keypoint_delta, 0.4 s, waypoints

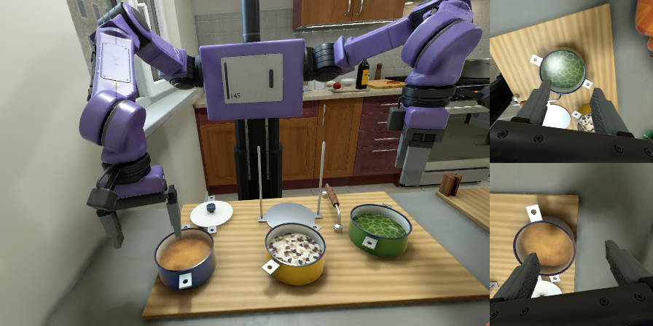R -198 289 342, 0 100 0, -97 0 -23, 94. L 292 217 397, 0 100 0, -40 0 -92, 58. Base. Camera 422, -3 42 91, 100 6 0

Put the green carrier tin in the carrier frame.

R500500500 L512533487467499541529499460 B500500500
